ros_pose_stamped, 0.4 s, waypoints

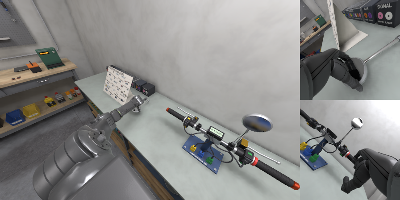R 391 -210 159, 62 16 -77, 74 19 64, 31, tips 12 9 91, 13 69 91, 5 36 62, -8 34 55, -18 32 50. L 499 598 48, 17 0 -99, -2 -100 0, 78, tips 12 8 104, 18 -83 106, 3 -82 105, -11 -78 102, -24 -78 90. Base. Head 43 40. Camera 115 59 692, 56 53 -64, 69 -73 0
right_pose: {position: {x: 0.3908, y: -0.2105, z: 0.1593}, orientation: {x: 0.575, y: 0.744, z: 0.270, w: 0.206}}
right_gripper: {position: 0.0315}
right_thumb: {thumb_x: 0.0124, thumb_y: 0.0088, thumb_z: 0.0913}
right_index: {index_x: 0.0127, index_y: 0.0694, index_z: 0.0913}
right_middle: {middle_x: 0.0051, middle_y: 0.0364, middle_z: 0.0619}
right_ring: {ring_x: -0.0084, ring_y: 0.0339, ring_z: 0.0554}
right_little: {little_x: -0.0181, little_y: 0.0324, little_z: 0.0499}
left_pose: {position: {x: 0.4994, y: 0.5982, z: 0.0483}, orientation: {x: 0.996, y: -0.008, z: 0.086, w: 0.001}}
left_gripper: {position: 0.0777}
left_thumb: {thumb_x: 0.0124, thumb_y: 0.0076, thumb_z: 0.1041}
left_index: {index_x: 0.0176, index_y: -0.0830, index_z: 0.1059}
left_middle: {middle_x: 0.0032, middle_y: -0.0824, middle_z: 0.1051}
left_ring: {ring_x: -0.0107, ring_y: -0.0780, ring_z: 0.1024}
left_little: {little_x: -0.0236, little_y: -0.0781, little_z: 0.0902}
base: {forward: 0.0000, left: 0.0000, turn_left: 0.000}
head: {pan: 0.758, tilt: 0.695}

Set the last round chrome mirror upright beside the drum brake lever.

right_pose: {position: {x: 0.3903, y: -0.2106, z: 0.1594}, orientation: {x: 0.575, y: 0.744, z: 0.270, w: 0.206}}
right_gripper: {position: 0.0314}
right_thumb: {thumb_x: 0.0125, thumb_y: 0.0088, thumb_z: 0.0913}
right_index: {index_x: 0.0127, index_y: 0.0696, index_z: 0.0914}
right_little: {little_x: -0.0177, little_y: 0.0325, little_z: 0.0494}
left_pose: {position: {x: 0.5096, y: 0.5284, z: 0.1344}, orientation: {x: 0.966, y: -0.226, z: 0.105, w: -0.071}}
left_gripper: {position: 0.0632}
left_thumb: {thumb_x: 0.0121, thumb_y: -0.0283, thumb_z: 0.1062}
left_index: {index_x: 0.0167, index_y: -0.0648, index_z: 0.1080}
left_middle: {middle_x: 0.0037, middle_y: -0.0694, middle_z: 0.1050}
left_ring: {ring_x: -0.0103, ring_y: -0.0742, ring_z: 0.1029}
left_little: {little_x: -0.0236, little_y: -0.0782, little_z: 0.0902}
